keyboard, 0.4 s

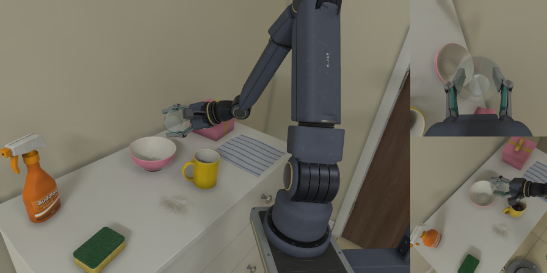R -80 405 784, -85 42 32, -22 -83 51, 59. Camera 574, 3 49 87, 100 -6 0

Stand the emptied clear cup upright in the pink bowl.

> a29 f11 w11 k22 e13 j3 x9
